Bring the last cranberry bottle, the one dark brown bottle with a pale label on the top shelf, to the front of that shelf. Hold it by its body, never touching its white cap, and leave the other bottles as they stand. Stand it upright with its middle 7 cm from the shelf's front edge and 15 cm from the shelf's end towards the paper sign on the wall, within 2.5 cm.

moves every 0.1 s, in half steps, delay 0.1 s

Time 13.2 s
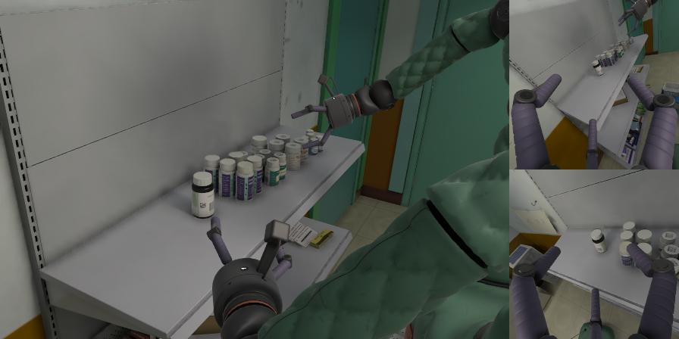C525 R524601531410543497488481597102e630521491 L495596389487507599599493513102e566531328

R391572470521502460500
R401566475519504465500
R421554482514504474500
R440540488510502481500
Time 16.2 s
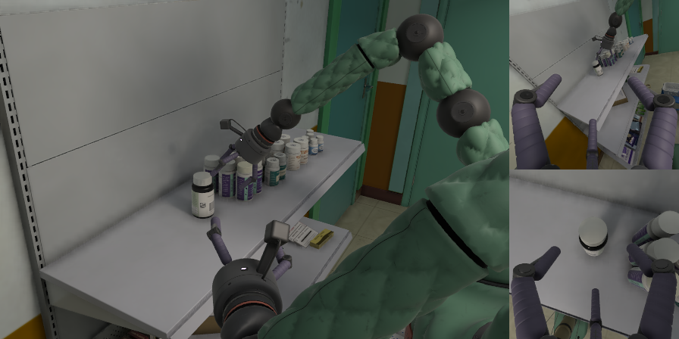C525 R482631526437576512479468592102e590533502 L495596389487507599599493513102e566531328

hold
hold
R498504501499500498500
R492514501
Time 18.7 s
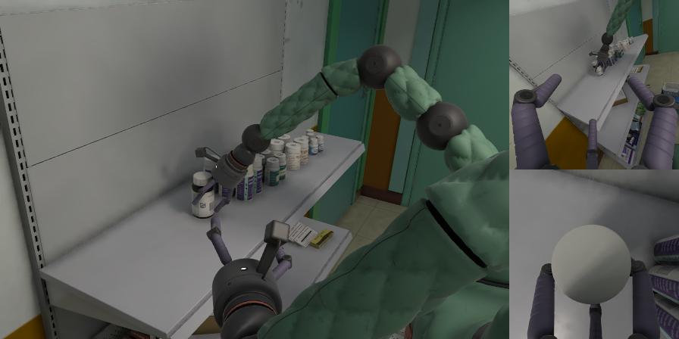C525 R468652528444582511476471593071e572550505 L495597389487507599599493513102e566531328

R503466490
R503474490
hold
hold
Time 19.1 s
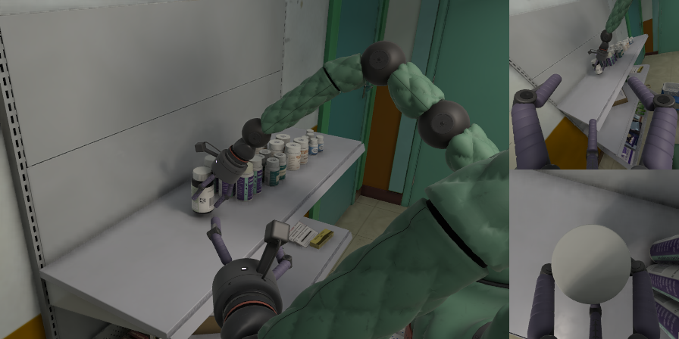C525 R468648527444582511476471593071e573548504 L495596388487507599599493513102e566531328

hold
R502494489
R504492471500498500500
R504490441500492500500
R504490413500486500500
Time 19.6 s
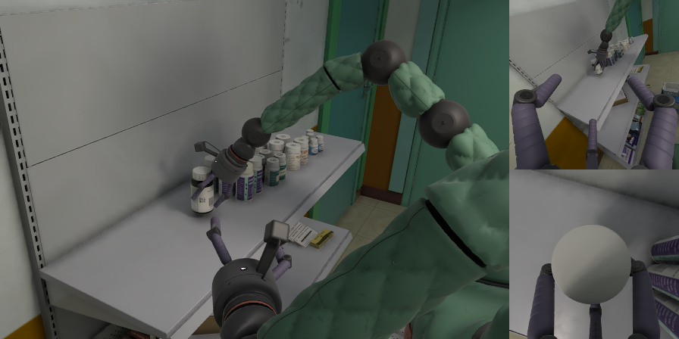C525 R468647524444582510475471593071e574547503 L495596389487507599599493513102e566531328

R506490383500478500500
R505488364500474500500
R505490351500468500500
R505492347500464500500
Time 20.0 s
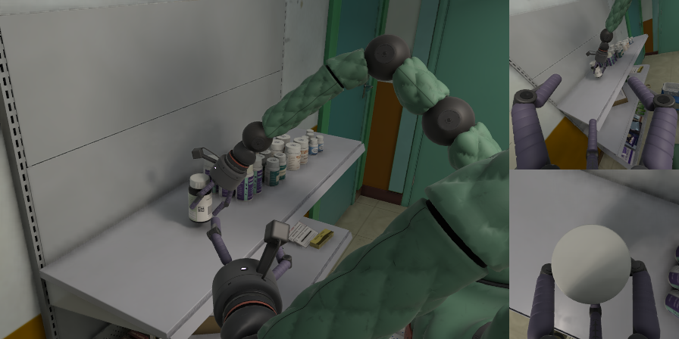C525 R468646506443582504464471589071e573542497 L495596389487507599599493513102e566531328

R505496347498462501500
R505498347498464501500
R508500348498466501500
R507504350500470500500
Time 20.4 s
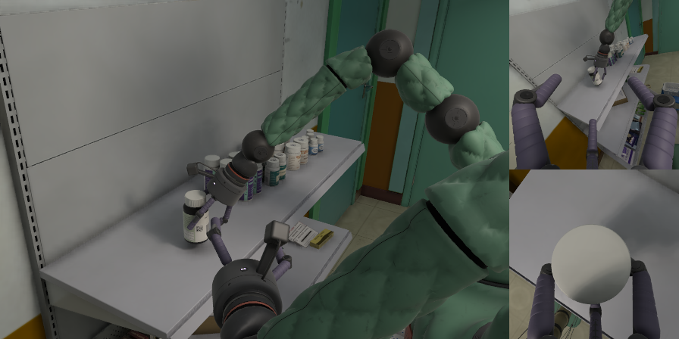C525 R468646481443582492447471580071e571540489 L495597388487507599599493513102e566531328

R507510363500476500500
R506516378500484500500
R505520409
R506526436498496501500
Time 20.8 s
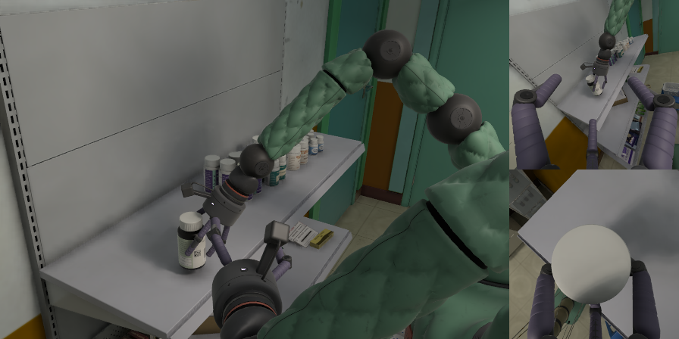C525 R469648459445582485437471572071e567540481 L495597388487507599599493513102e566531328

R505524466
R506522483
R505512496
hold
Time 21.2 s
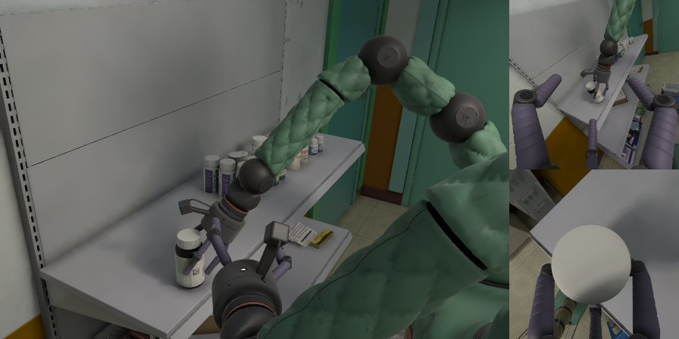C525 R469652452445582484436471572071e565543479 L495597388487507599599493513102e566531328

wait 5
R505500502
hold
hold
R505500502
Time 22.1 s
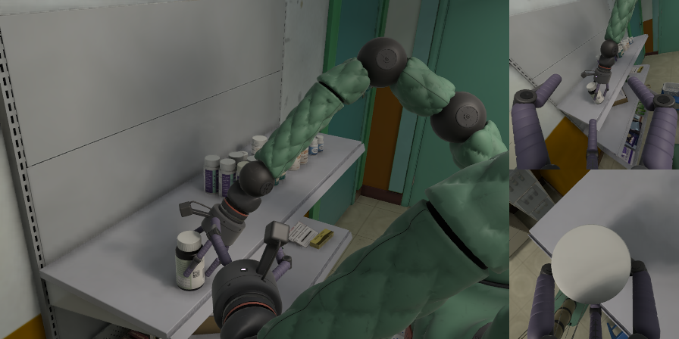C525 R469653452445582484436471572071e565543479 L495597388487507599599493513102e566531328

hold
hold
R504500500500500500531
hold
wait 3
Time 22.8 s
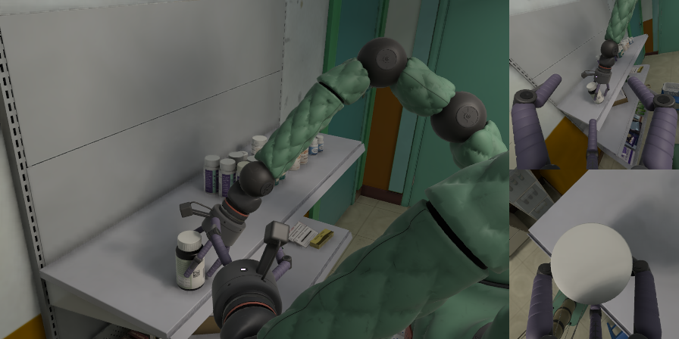C525 R469653452445582484436471572090e565543479 L495597388487507599599493513102e566531328

hold
R507494502
R512488504
R522476507
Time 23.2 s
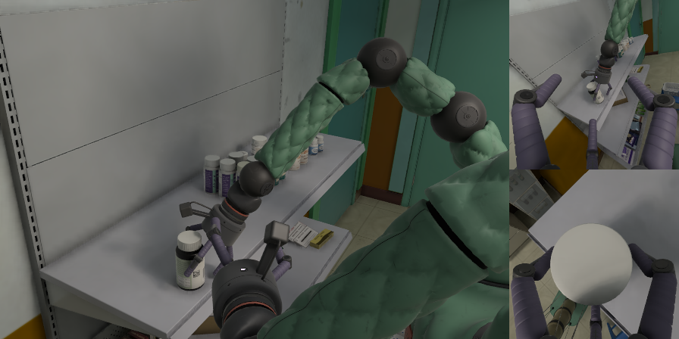C525 R469653452445582484436471572102e566543479 L495597388487507599599493513102e566531328

R533462509
R548446514499500503500
R564432517500500504500e571454512
R576422521498500505500e592454513
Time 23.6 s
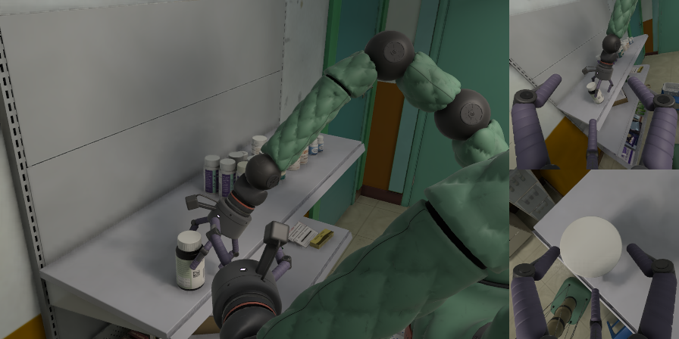C525 R474647454444581484437471572102e573536481 L495597388488507599599493513102e566531328

R583418523498500505500
R580422521498500505500
R573434518
R556450513
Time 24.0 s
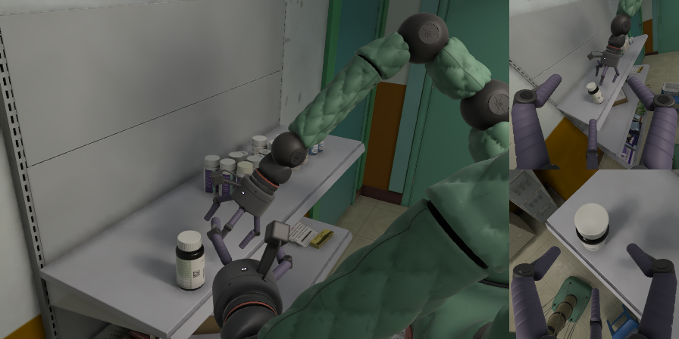C525 R487634458441579483438469572102e590528483 L495596388488507599599493513102e566531328

R538464510500500500500
R524478506
hold
hold
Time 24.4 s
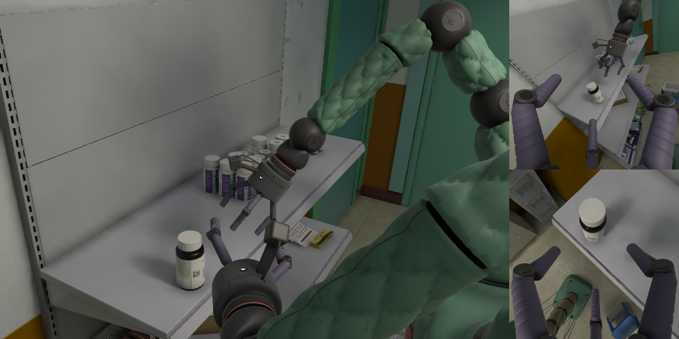C525 R493628459441579483438469572102e596525484 L495597388487507599599493513102e566531328

hold
hold
hold
hold
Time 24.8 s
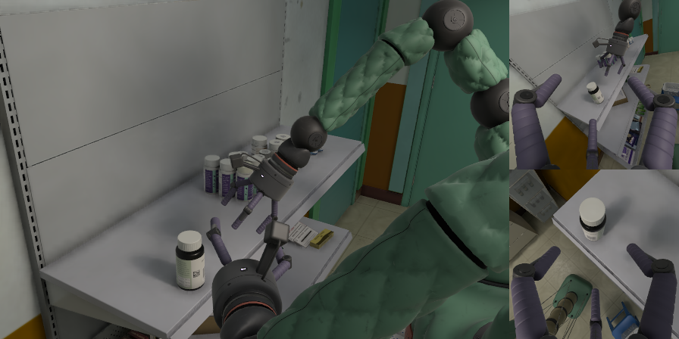C525 R493628459441579483438469572102e596525484 L495597388487507599599493513102e566531328

R502496499
hold
hold
hold
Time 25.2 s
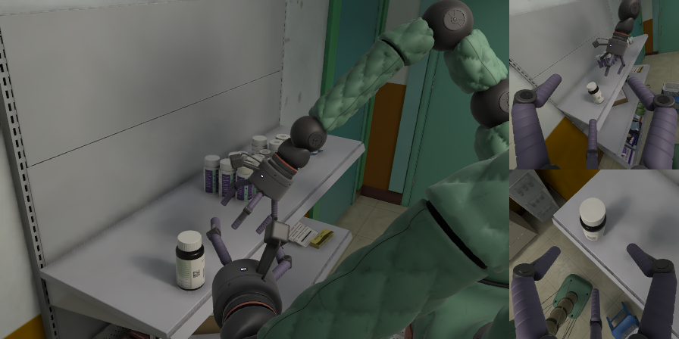C525 R493628459441579483438469572102e596525484 L495596388487507599599493513102e566531328

hold
hold
hold
hold
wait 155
done
